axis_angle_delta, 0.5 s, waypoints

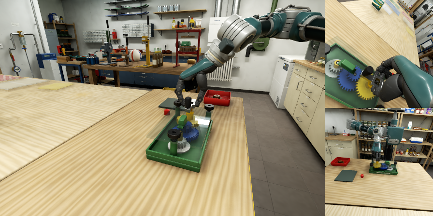R 491 -162 110, 0 0 -100, 100 4 0, 24, tips 15 27 124, 24 66 125, 6 66 125, -10 42 56, -22 42 51. Base. Camera 383 331 290, 35 -86 -37, -93 -38 -1

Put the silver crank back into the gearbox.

position: 0.1 0.1 -0.5; rotation: 0.86 -0.29 0.42 0.1; gripper: 0.9; thumb: 0.3 3.3 -1.4; index: -0.2 -1.7 -0.6; middle: -0.1 -1.7 -0.7; ring: 0.0 0.0 0.0; little: 0.0 0.0 0.0
base: 0.0 0.0 0.0
